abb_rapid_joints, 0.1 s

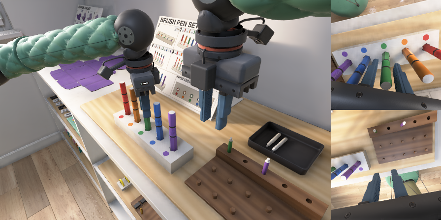R joints 120 29 -96 120 -63 85 -81, 552 27 211, 0 0 -100, -18 -98 0, 24. L joints 92 59 -76 127 100 -102 -147, 593 249 123, 0 0 -100, 58 81 0, 32. Torso joints 482. Camera 277 -103 435, 62 55 -56, 63 -78 -6
T_ROB_R: MoveAbsJ [119.8,29.2,-96.0,120.4,-63.5,84.7,-80.7], vmax, fine, tool0;
T_ROB_R: g_MoveTo 24.4;
T_ROB_L: MoveAbsJ [92.0,59.4,-76.4,127.4,99.7,-101.6,-146.6], vmax, fine, tool0;
T_ROB_L: g_MoveTo 32.3;
Set_torso [482.3];

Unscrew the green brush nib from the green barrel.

T_ROB_L: MoveAbsJ [91.3,59.5,-76.6,127.6,98.9,-101.1,-146.7], vmax, fine, tool0;
